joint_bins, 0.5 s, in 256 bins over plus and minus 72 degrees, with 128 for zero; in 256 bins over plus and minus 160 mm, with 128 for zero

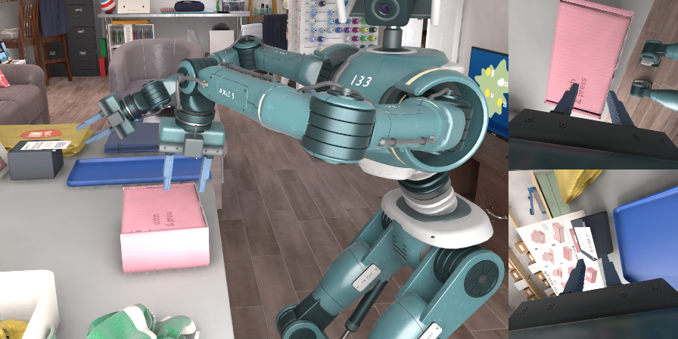R joints 108 62 -125 88 -144 28 -14, 660 -437 107, 87 -12 -47, -46 8 -88, 30. L joints 101 36 -89 101 98 -81 -26, 474 85 133, 13 -20 -97, -99 3 -14, 53. Torso joints 279. Base. Camera 599 1063 485, -24 -92 -32, -97 25 0

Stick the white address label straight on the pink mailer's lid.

128 128 128 128 127 128 129 70 115 136 143 100 149 144 93 0 129 128 128 128
